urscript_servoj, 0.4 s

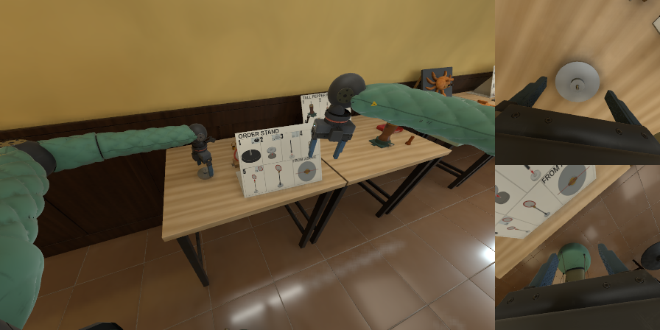R joints 92 54 -82 122 -84 98 -111, 640 -209 278, -1 0 -100, 0 -100 0, 76. L joints 82 52 -94 101 82 -80 7, 786 301 43, 0 0 -100, -67 -74 0, 110. Torso joints 650. Camera 148 9 619, 76 8 -64, 10 -100 0
servoj([1.6124, 0.9387, -1.4267, 2.1350, -1.4576, 1.7075, -1.9355]) # right
rq_move(80) # right
servoj([1.4227, 0.9137, -1.6368, 1.7557, 1.4379, -1.3985, 0.1204]) # left
rq_move(0) # left
set_torso([0.650])

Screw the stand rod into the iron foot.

servoj([1.6348, 0.8456, -1.4213, 1.9172, -1.4719, 1.7368, -2.0582]) # right
rq_move(152) # right
servoj([1.4679, 0.9521, -1.6165, 1.7241, 1.4831, -1.4434, 0.2403]) # left
set_torso([0.651])
